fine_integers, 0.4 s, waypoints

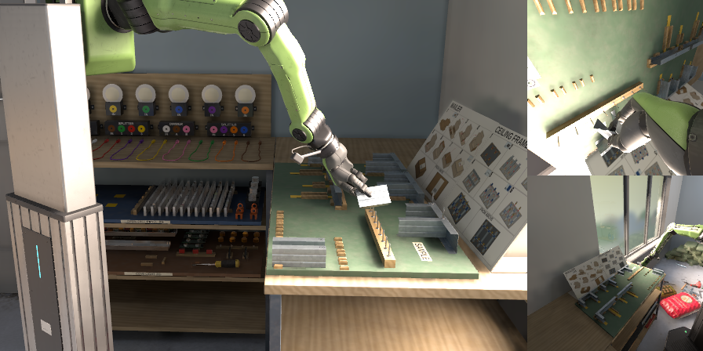R 315 -655 151, 9 -88 -46, 67 39 -63, 0, tips 14 39 124, 24 50 126, 7 52 125, -10 43 56. Base. Camera -872 -1279 579, 75 60 -28, 62 -78 0
31509,-65550,15093,7938,22265,-12988,0,1437,3925,12436,2360,4985,12557,654,5213,12502,-1002,4324,5565,0,0,0

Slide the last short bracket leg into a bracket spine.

35437,-62871,15154,12666,20325,-10070,0,1898,6203,11519,2024,3823,12063,561,4565,12162,-1001,4332,5568,-6,0,-4
